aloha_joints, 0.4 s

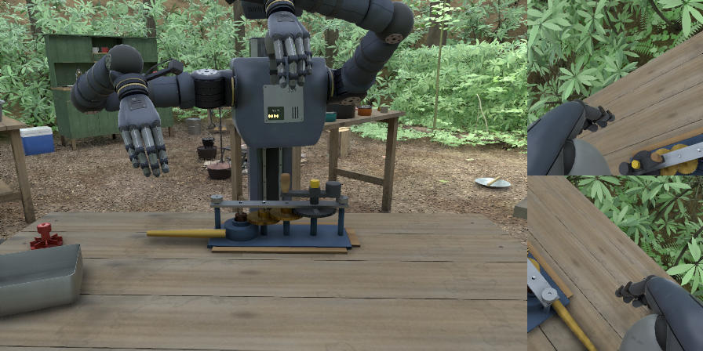R joints 74 80 -58 112 87 -70 27, 499 -347 172, -4 16 -99, 99 15 -2, 96, tips 15 -12 123, 21 106 124, 4 106 125, -13 107 122, -28 104 102. L joints 119 2 -83 81 -99 96 -102, 511 -99 327, 0 0 -100, -100 0 0, 96, tips 15 12 123, 21 -106 124, 4 -106 125, -13 -107 122, -28 -104 102. Torso joints 587. Base. Camera 1305 -274 360, -95 17 -27, 18 98 -1
[2.080, 0.029, -1.443, 1.414, -1.727, 1.671, -1.774, 1.00, 0.015, 0.012, 0.123, 0.021, -0.106, 0.124, 0.004, -0.106, 0.125, -0.013, -0.107, 0.122, -0.028, -0.104, 0.102, 1.299, 1.401, -1.020, 1.961, 1.517, -1.218, 0.464, 1.00, 0.015, -0.012, 0.123, 0.021, 0.106, 0.124, 0.004, 0.106, 0.125, -0.013, 0.107, 0.122, -0.028, 0.104, 0.102, 0.587, 0.000, 0.000, 0.000]

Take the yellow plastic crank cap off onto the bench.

[2.081, 0.029, -1.442, 1.413, -1.726, 1.672, -1.774, 1.00, 0.015, 0.012, 0.123, 0.021, -0.106, 0.124, 0.004, -0.106, 0.125, -0.013, -0.107, 0.122, -0.028, -0.104, 0.102, 1.499, 1.149, -1.195, 1.922, 1.371, -1.300, 0.555, 1.00, 0.015, -0.012, 0.123, 0.021, 0.106, 0.124, 0.004, 0.106, 0.125, -0.013, 0.107, 0.122, -0.028, 0.104, 0.102, 0.587, 0.000, 0.000, 0.000]
